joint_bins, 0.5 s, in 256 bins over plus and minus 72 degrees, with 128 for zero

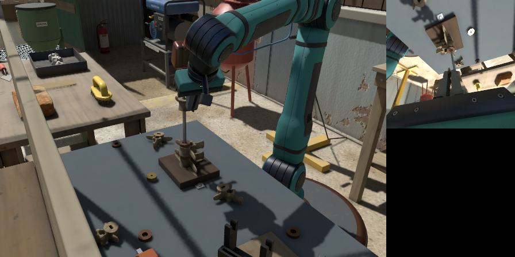R joints -26 -13 109 -27 100 118, 470 83 230, -3 -52 -85, 100 -6 -1, 6. Camera 794 828 579, -36 -81 -46, -91 40 0

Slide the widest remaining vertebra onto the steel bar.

127 128 129 127 128 129 0
